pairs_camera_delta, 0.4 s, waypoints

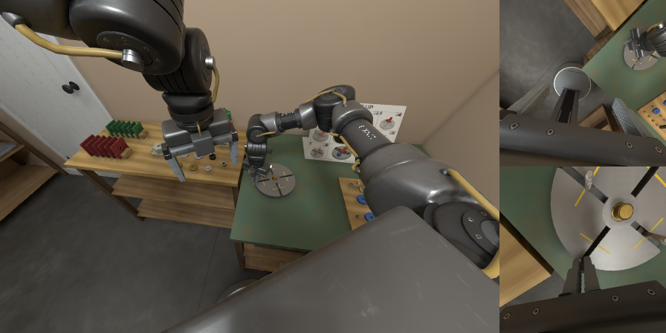R 27 63 779, 0 65 76, 88 36 -31, 7. L -93 0 375, 0 66 76, 92 -30 26, 110. Base. Camera 673, 0 -66 -76

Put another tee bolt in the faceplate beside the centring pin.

R: position x=+11 y=-1 z=+2 rotation rx=-0.1 ry=+0.0 rz=+0.0 grip=-7 | L: position x=+0 y=+0 z=+0 | base forward=+0 left=+0 turn_left=+0.0
